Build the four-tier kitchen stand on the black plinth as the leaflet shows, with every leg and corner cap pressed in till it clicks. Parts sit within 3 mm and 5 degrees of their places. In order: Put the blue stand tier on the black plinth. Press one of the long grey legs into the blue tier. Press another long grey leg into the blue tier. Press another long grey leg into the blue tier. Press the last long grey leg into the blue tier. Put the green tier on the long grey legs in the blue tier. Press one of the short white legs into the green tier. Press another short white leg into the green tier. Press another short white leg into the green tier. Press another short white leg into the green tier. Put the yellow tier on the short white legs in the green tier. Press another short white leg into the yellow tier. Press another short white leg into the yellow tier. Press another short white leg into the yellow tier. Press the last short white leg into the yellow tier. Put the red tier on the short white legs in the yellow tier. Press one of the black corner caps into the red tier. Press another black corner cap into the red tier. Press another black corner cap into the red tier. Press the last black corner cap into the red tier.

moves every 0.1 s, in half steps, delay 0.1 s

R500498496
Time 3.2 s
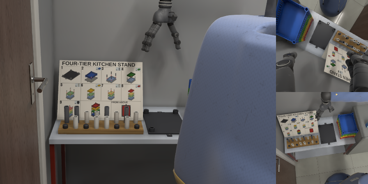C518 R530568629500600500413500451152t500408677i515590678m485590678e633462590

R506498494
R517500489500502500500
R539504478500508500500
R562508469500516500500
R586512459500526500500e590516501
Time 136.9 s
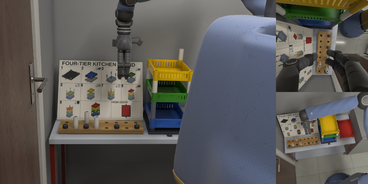C518 R484598600501600494510494401024t500476676i515523678m485523678e591476594

R415568443
R421574446e415556493
R429580454e421558490
R448582463
R465578476
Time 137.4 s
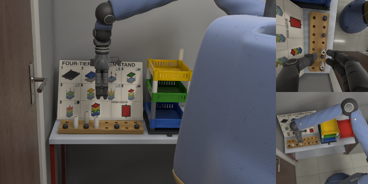C518 R464616588501600494510494401024t500476676i515523678m485523678e567490591

R479566485
R490554493
R496536496
R500520498
R500506498
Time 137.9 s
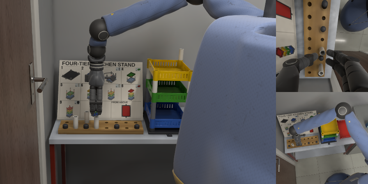C518 R458633584501600494510494401024t500476676i515523678m485523678e559502593

hold
hold
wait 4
R500508498
R500520498
R500528498e488518501
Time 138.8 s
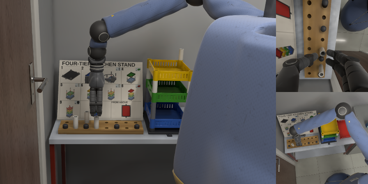C518 R458635584500600494510494401024t500476676i515523678m485523678e559503593

R500532498t500504500i500496500m500497500
R500526498i500495500m500496500
R500520498t500504500m500496500
R500510498t500504500i500495500m500496500
R500506496t500504500i500495500m500496500
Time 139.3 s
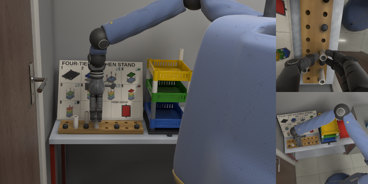C518 R458642585500600494510494401016t500480676i515518678m485519678e557507594

Rt500504500i500495500m500496500
Rt500501500i500499500m500501500
R500500498t500511495i500491496m500492497
Rt500522489i500483492m500484493
R500498498t500528485i500477489m500477490
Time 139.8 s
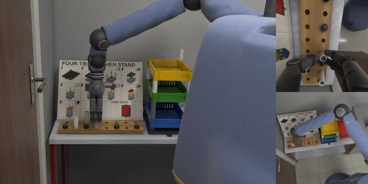C518 R459643584500600494510494401010t500483676i515516678m485516677e557508594

R500492498m500480491
R500484498i500477489
R500472498t500522490i500481492m500485494
R502462498t500518492i500483493m500488495
R512448497
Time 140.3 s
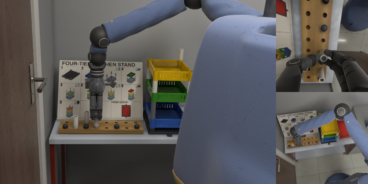C518 R459639584500600494510494401007t500485675i515515678m485514677e558506594

R526434501
R544414504e550442503
R558400503t500520491i500482493m500486495e564430503
R568392502t500523488i500480491m500484493e574430502
R572392502t500526487i500478490m500482492e578434502
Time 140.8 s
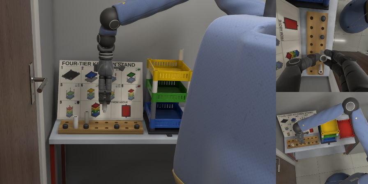C518 R469618585499600495510495401007t500485675i515515678m485514677e570492594

R574392504t500527486i500477489m500481491e580436498
R572392504e580436492
R572392504t500526486i500476489e579438488
R572392502e579440484
R576394502e583444481
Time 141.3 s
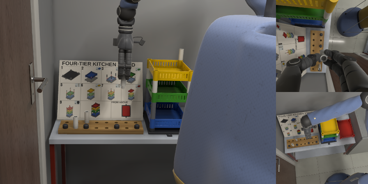C518 R489590587499600495510495401007t500485675i515515678m485514677e594473593

R580398504e585448481
R592408505e593456483
R603424506e601464484
R615446508e610478488
R621462507e616488492
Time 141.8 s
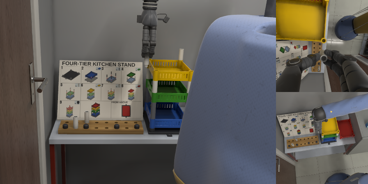C518 R514566588499600495510495401007t500485675i515515678m485514677e621460588

R627480507e618500494
R624492505e616508496
R612502504e604516496
R598506505e590518495
R578512504e570520498
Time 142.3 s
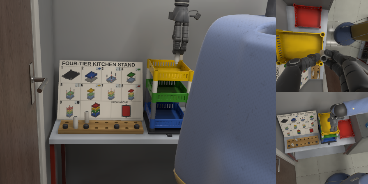C518 R546563590499600495510495401007t500485675i515515678m485514677e654460586

R558516501e552518501
R534518500
R516514499t500521490i500480491m500485494
R504508498t500517492i500482492m500488495
hold
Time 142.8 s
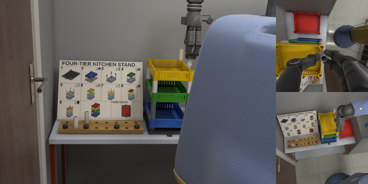C518 R558568591500600494510494401007t500485675i515515678m485514677e666464585

Rt500518492
hold
hold
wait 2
R502498498
R506500498
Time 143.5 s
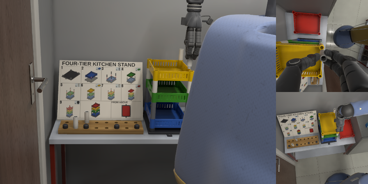C518 R558568591500600494510494401007t500485676i515515678m485514677e666464586

R510500499
R510500499
R510500499
R508502500
R506502498
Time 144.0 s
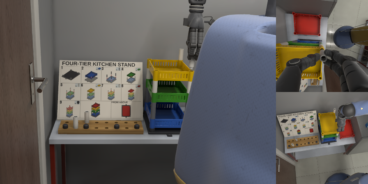C518 R561569592500600494510494401007t500485676i515515678m485514677e668465586

R504506498
R500508498
R498508496
R498506496
R500506498
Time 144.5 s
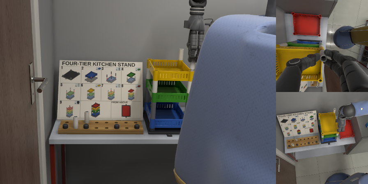C518 R561571592500600494510494401007t500485675i515515678m485514677e669466586

R500508498
R500508498
R500508496
R500508496
R500510496t500520491i500481492m500487495
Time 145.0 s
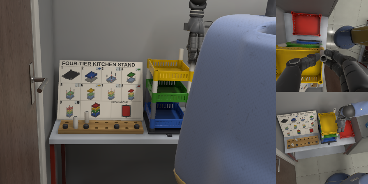C518 R561574592500600495510495401007t500485675i515515677m485514677e669468588

R500514498t500522489i500479491m500485494e500506504
R500516498t500525487i500477489m500483493
Rt500526486i500476488m500482492
Rt500526486i500478490m500481491
hold
hold
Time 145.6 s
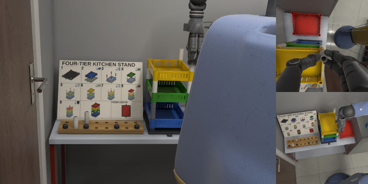C518 R561574592500600494510494401006t500486675i515515677m485514676e669468588

R502504496t500513494i500488496m500490496
R502498496t500499500i500499500m500499500
R500496496t500499500i500501500m500501500
Rt500498500i500502500m500502500
Rt500497500i500503500m500503500
hold
Ri500502500m500503500
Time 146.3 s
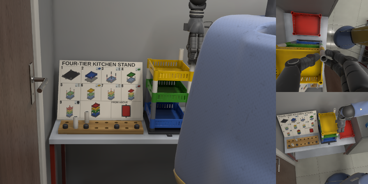C518 R561574592500600494510494401013t500482675i515518678m485516676e669468587

hold
R500490496
R500480496
R498466496
R496456498m500499500
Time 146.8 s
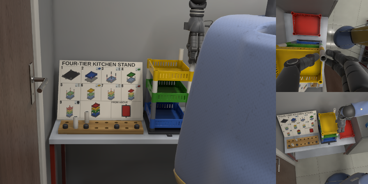C518 R561572592500600494510494401017t500480675i515520678m485520677e669467587

R482448499e487476483
R462448498t500498501i500501500m500501501e467458476
R428460500t500497501i500502500m500502501e431458486
R396480502t500497501m500503501e402472503
R380506503t500497501e387492518
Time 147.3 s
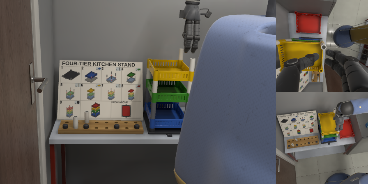C518 R553560592500600494510494401019t500479676i515521678m485520677e661458582

R380526505e387506524
R386544504e391518528
R392556502e395528530
R398566500e397538530
R400572501e401544529
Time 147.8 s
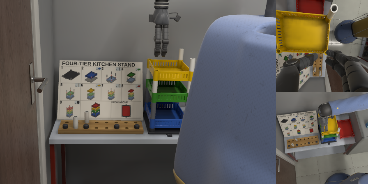C518 R522569594502600494510494401023t500476677i515522678m485522678e629459587

R402576501e401548527
R402576501e401552523
R402578501e401556517
R402578501e401558513
R404576501e402560509
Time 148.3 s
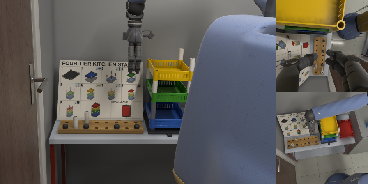C518 R495589596502600494510494401023t500476677i515522678m485522678e600470592

R404576501e402560503
R404578503
R404576503
R404576503
R408576503
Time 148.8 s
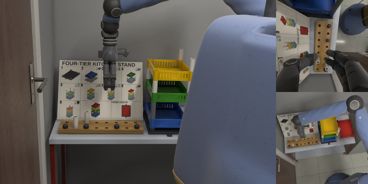C518 R469610597501600493510493401023t500476677i515522678m485522678e572486592

R418570502
R432564502
R450554501e445550485
R466544500
R482530499
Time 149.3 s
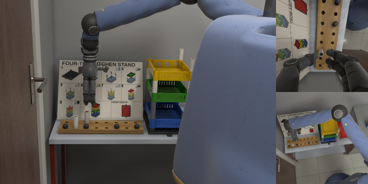C518 R448629598501600493510493401023t500476677i515522678m485522678e551502587

R494520498
R498508500
hold
hold
hold
hold
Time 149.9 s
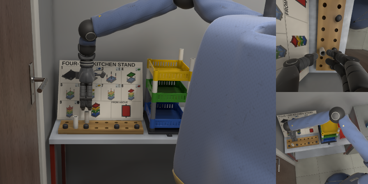C518 R445634598500600494510494401023t500476677i515522678m485522678e548506587

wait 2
R500508498
R500518498
R500528498
R500530498t500504500i500497500m500497500
R500528498t500505500i500496500m500496500
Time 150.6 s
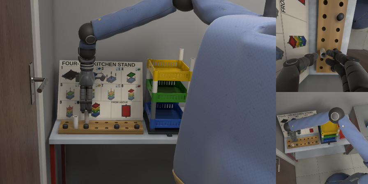C518 R446639598500600494510494401023t500476677i515522678m485522678e548508587

R500520498t500505500m500496500
R500510496t500505500i500496500m500496500
R500504496t500505500i500496500m500496500
Rt500501500i500501500m500496500
R500500498t500505498i500496499m500496499
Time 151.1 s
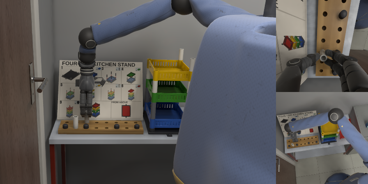C518 R446643598500600494510494401012t500483677i515518678m485517678e547512588

Rt500516492i500487495m500488495
Rt500521489i500483493m500485493
R500498498t500520491
R500492498i500483493
R500484498m500487495
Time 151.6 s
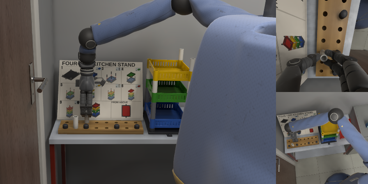C518 R446643598500600494510494401007t500486675i515517677m485514677e547512588

R500472498
R502462500
R514450507e512470497
R529440516e526460503
R550426529e547450511
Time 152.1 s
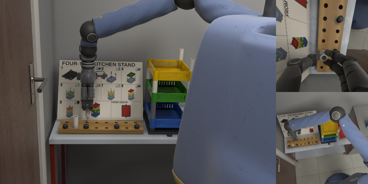C518 R448634600500600495510495401007t500486676i515517677m485514677e549506588

R566416540
R579412548t500520491i500482493m500486495
R581414548t500523488i500480491m500484493
R581414550t500526486i500477490m500482492
R581412550t500527485i500476489m500481491e568444502
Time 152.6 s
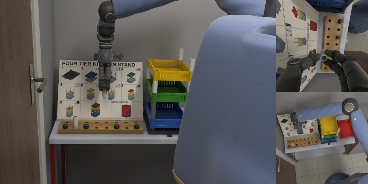C518 R467612611499600495510495401007t500486675i515517677m485514677e569490593

R581412550t500527486
R579410548t500526486
R581412550
R581412552
R581414550e553452485
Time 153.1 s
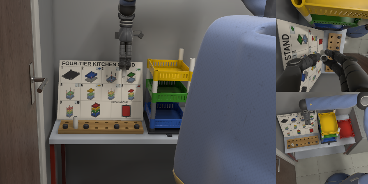C518 R489589625499600495510495401006t500486675i515517677m485513676e590475593

R577416546
R570424542
R564436539
R554450533
R543466526
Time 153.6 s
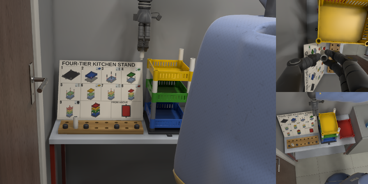C518 R508569637499600494510494401006t500486675i515517677m485513676e606464589

R527486515
R514502507
hold
hold
hold
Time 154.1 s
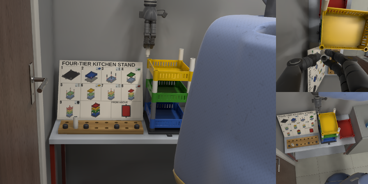C518 R514568641500600494510494401006t500486675i515517677m485513676e610462588

hold
hold
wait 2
R502500498
R506500500
R508500500
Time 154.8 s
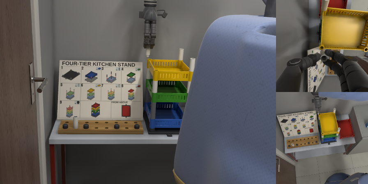C518 R514568641500600494510494401006t500486675i515517677m485513676e610462588

R508500500
R508502502
R508502502i500475488m500482492
R506502500
R504504498
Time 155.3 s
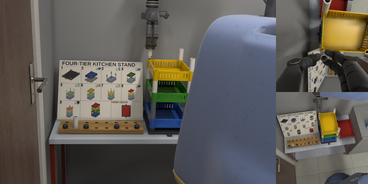C518 R516569642500600494510494401006t500486675i515517677m485513676e612463589

R500506498
R500508498
R500508496e492506502
R500508496
R498506496
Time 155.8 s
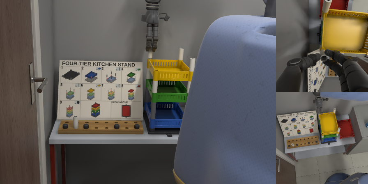C518 R517572642500600494510494401006t500486675i515517677m485513676e612463590

R498508496
R498508496
R500508496
R500510496
R500514498e499520516
